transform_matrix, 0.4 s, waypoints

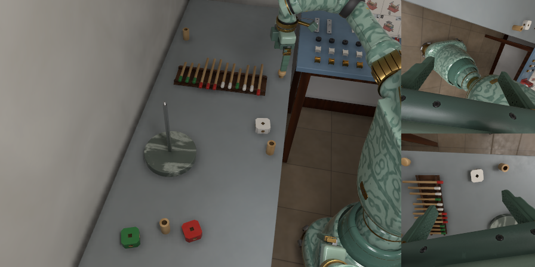R 372 -431 343, 0 0 -100, 0 100 0, 110. L 395 271 283, -7 -55 -83, -20 -81 55, 110. Base. Camera 695 627 1232, -3 -63 -77, -100 5 -1
right matrix: -1.000 0.000 0.000 0.372 0.000 1.000 -0.002 -0.431 0.000 -0.002 -1.000 0.343; gripper: 0.110
left matrix: 0.977 -0.197 -0.075 0.395 -0.206 -0.811 -0.547 0.271 0.048 0.550 -0.834 0.283; gripper: 0.110
base: 0.000 0.000 0.000

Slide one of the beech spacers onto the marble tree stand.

right matrix: -1.000 0.000 0.000 0.372 0.000 1.000 -0.001 -0.432 0.000 -0.001 -1.000 0.342
left matrix: 0.989 -0.114 -0.091 0.399 -0.136 -0.949 -0.286 0.252 -0.053 0.295 -0.954 0.272
